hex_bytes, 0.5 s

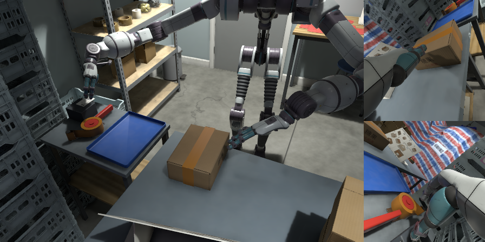R -525 759 1224, -19 85 -49, 21 -45 -87, 73, tips 22 -9 153, 30 84 155, 6 84 155. L 271 815 828, -18 97 -15, 96 20 18, 35, tips 73 -128 92, 37 -178 119, 7 -189 126. Base. Camera 913, -3 62 79, 100 5 0

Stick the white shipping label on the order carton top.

7D32F45E73C76C8CAF7BD80187C7FC8007E78008007EE7F97FB7FF800800800800B4E800800800800800800800800800800800800
